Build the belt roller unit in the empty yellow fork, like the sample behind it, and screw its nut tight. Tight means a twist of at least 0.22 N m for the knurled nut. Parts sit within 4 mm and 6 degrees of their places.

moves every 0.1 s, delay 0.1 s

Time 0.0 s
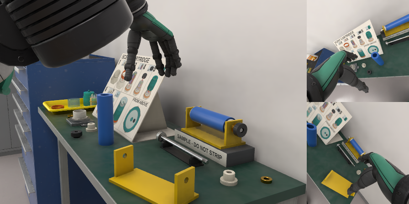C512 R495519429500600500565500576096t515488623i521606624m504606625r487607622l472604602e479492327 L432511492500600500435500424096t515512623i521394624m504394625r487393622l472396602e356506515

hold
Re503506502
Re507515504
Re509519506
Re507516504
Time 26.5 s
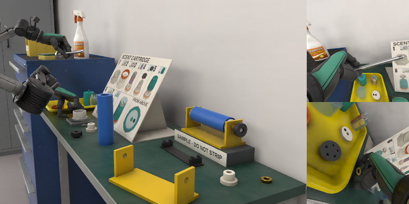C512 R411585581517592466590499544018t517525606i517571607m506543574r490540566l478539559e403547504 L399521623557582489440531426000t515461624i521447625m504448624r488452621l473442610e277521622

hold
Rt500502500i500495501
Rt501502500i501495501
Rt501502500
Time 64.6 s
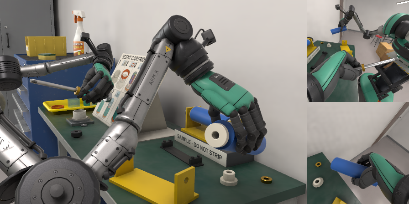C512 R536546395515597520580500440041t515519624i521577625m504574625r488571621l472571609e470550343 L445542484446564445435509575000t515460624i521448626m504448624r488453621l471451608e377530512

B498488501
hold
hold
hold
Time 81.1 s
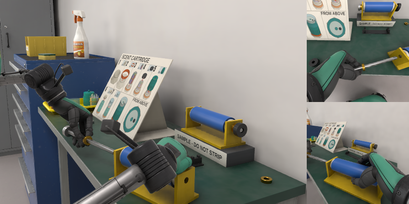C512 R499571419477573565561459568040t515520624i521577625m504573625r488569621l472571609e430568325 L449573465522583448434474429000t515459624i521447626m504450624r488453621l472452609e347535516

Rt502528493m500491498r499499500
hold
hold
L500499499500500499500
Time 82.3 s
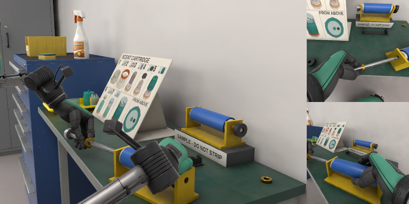C512 R499571419475572565560460569041t515519624i521577625m503573625r487569621l472571609e430568325 L451573463525582448434474429000t515459624i520448626m504450624r488453621l471451609e349537515

L503499496
L503499496
L503498497
L503498496
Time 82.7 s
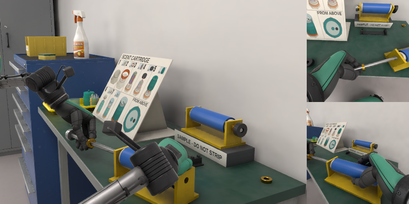C512 R499571418475572565560459568041t515519624i521577625m503573625r487569621l472571609e430568326 L452574462525582448434474429000t515459624i520448626m504450624r488453621l471451609e351537514

L504498496
L504499496
L503499497t500491497l502500500
L503499496
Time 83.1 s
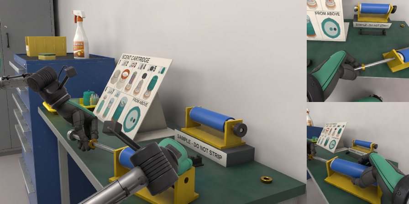C512 R499571418475572565560459568041t515519624i521577625m503573625r487569621l472571609e430568326 L454573460525582448434474429000t515459624i520448626m504450624r488453621l471451609e353538514

L503498496l500501500
Ll500501500
L501499499
L500499499
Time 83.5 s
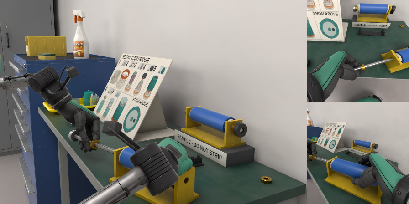C512 R499571418475572565560459568041t515519624i521577625m503573625r487569621l472571609e430568326 L455573459525582448434474429000t514459624i520448626m504450624r488453621l472451609e355539513

hold
hold
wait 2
R500498500 L501498498
L503498496
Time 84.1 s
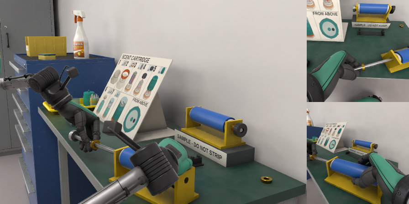C512 R499571418475572565560459568041t515519624i521577625m503573625r487568621l472571609e430568326 L455573459525582448434474429000t514459624i520448626m504450624r488453621l472452609e355539513

L507499493
R500499500 L510499490
L513499487
L514498484e521501494
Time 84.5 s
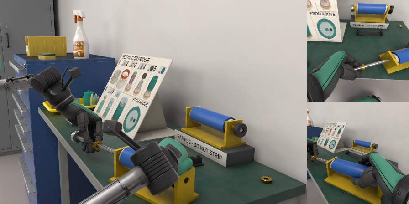C512 R499571419475572565560459568041t514519624i521577625m503573625r487568621l472571609e430568326 L457573457525582448434474429000t514459624i520448626m504450624r488453621l472452609e359540512

L515499484e522500493
L515498484
L516498484
L516498484
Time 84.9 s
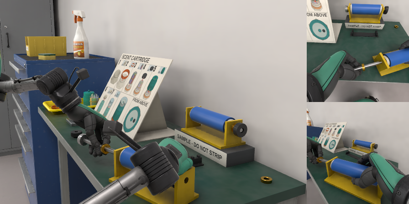C512 R499571419475572565560459568041t514519624i521577625m503573625r487568621l472571609e430568326 L464573450524582448434474429000t514459624i520448626m504450624r488453621l472452609e368540509

L515499484
L514498485
L512499487
L509498490t502491497l499500500
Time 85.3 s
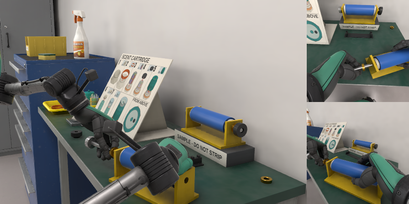C512 R499571419475572565560459568041t514519624i521577625m503573625r487568621l472571609e430568326 L471573444524582448434474429000t514459624i520448626m504450624r488453621l472452609e376541504

hold
L501498498
hold
hold
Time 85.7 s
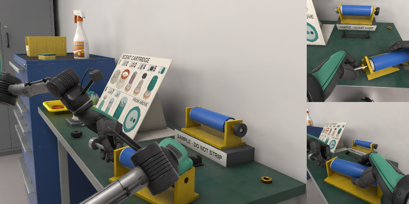C512 R499571419475572565560459568041t514519624i521577625m503573625r487568621l472571609e430568326 L473573441525582448434474429000t515459624i520448626m504450624r488453621l471452609e379542502

L499500500t501493498i500507498
Lt500498499i500502499
L499499500t500501500i500500499m500499500r500499500l500499500
Lt500501500i500499500m500498500r500498500
Lt500502500i500498500m500497500r500497500l499498500
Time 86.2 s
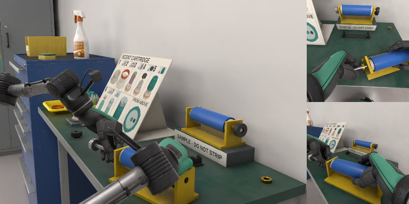C512 R499571419475572565560459568041t514519624i521577625m503573625r487568621l472571609e430568326 L473574441525582448434475429000t514460624i521447626m504450624r488453621l471451609e379542502

Lt500502500i500498500m500497500r500497500l500498500
Lt500506500i499493500m500494501r500492500l499491501
Lt501513500i499490499m500488501r500484501l502479500
Lt501517500i500483499m500488500r500480501l501478500
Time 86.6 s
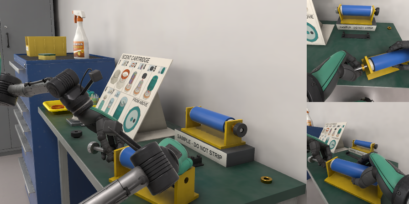C512 R499571419475572565560459568041t514520624i521577625m503573625r487568621l472571609e430568326 L473573441525582448434475429004t514463624i520443626m504446624r488448621l471448610e379542502

Lt501518500i501483499m500486500r500479501l503484500
Rt504528492m501491498l499500500 Lt500512500i501486500m500484501l501488500
Li501493500r500491500l501492499
hold
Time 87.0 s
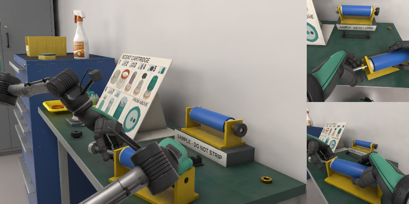C512 R499571419475572565560459568040t515520624i521577625m503573625r487568621l472571609e430568326 L473573441525582448434475429041t515482624i521424625m504429625r488425622l473425610e379542502

hold
hold
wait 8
L497498503499500498500
L494496506497500496500e487499508
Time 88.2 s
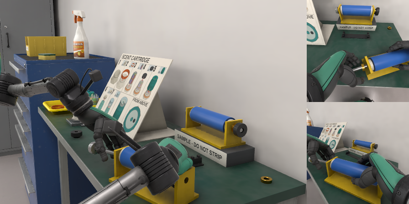C512 R499571419475572565560459568040t515520624i521577625m504573625r487568621l471571609e430568326 L473573441525582448434475429048t515485624i521422625m504422625r488421622l473419609e379542502

L489494512495499493500e476501513
L484492516493498491500
Rt502527493r500499500l501501500 L479494521491498488500
L476495524489498485500
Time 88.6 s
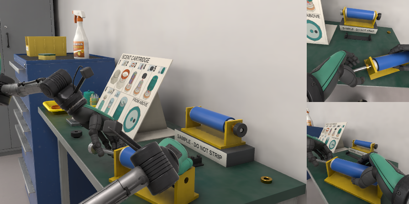C512 R499571419475572565560459568040t515520624i521577625m504573625r487568621l471571609e430568326 L470571444531577444433476430048t515485624i521422625m504422625r488421622l473419609e370543507

L474500527488497484500
Rl500499500 L474504527489497484500e435503506
L476507524490498485500e442500502
L479506520491498487500e452499498
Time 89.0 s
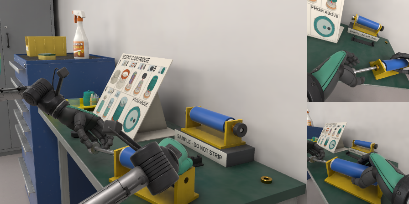C512 R499571419475572565560459568040t515520624i521577625m504573625r487568621l472572609e430568326 L461570454547560436431479430048t515485624i521422625m504422625r488421622l473419609e345546511

L485506514493499491500
L490503509495499494500
L495502505
L498500502499500498500
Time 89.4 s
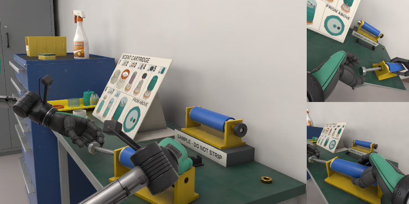C512 R499571419475572565560459568040t515520624i521577625m504573625r487568621l472571609e430568326 L454571461557544431430483431048t515485624i521422625m504422625r488421622l473419609e330545510

L500500500500500499500
hold
L500500500
hold
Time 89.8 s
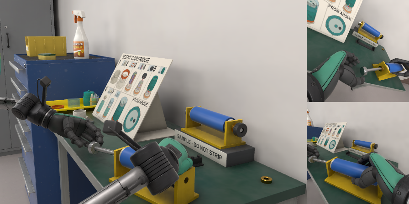C512 R499571419475572565560459568040t515520624i521577625m504573625r487568621l472571609e430568326 L454571462558542431430483431048t515485624i521422625m504422625r488421622l473419609e329546509

hold
L501500498t500498500i500501500m500501500r500504500l500504500
L503501496t500494499i500502500
L505502493499499500500t500497500m500503500r500502500
L506502492499498500500t500498500i500501500m500501500r500502500
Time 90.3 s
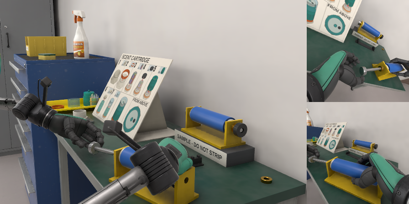C512 R499571419475572565560459568040t515520624i521577625m504573625r487568621l472571609e430568326 L454572461558542431430483431044t515482624i521423625m504422625r488424622l473423609e330546509

L505501492t501494500i500504500m500502500r500501500
L504501494499499500500t500501500i500500501
Lt500495500i500503500m500503500
Lt500503500i500501500m500501500
